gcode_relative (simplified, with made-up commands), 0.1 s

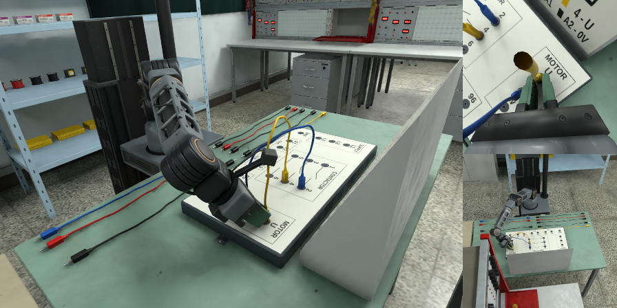R 639 -219 58, 33 55 -76, 86 -51 1, 12. Base. Camera 906 -589 431, -59 66 -46, 76 64 -5

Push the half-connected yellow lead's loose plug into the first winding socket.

G91 G1 X0.0 Y0.0 Z-0.9 A0.0 B0.0 C0.0 S0.0
